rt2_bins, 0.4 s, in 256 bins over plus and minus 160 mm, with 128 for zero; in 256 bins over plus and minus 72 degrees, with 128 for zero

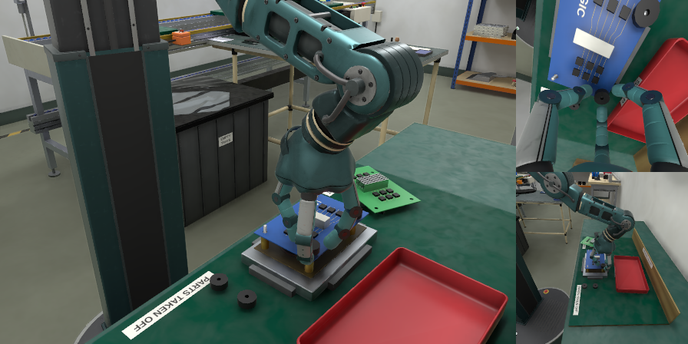R 489 72 86, 1 0 -100, 99 17 0, 36, tips 0 -26 152, 23 13 152, -23 13 153. Base. Camera 842 -242 428, -75 49 -46, 54 84 0

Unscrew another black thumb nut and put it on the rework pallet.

0 128 127 128 129 128 43 192 128 128 128 128 128 128 128 128 128 128 128 128
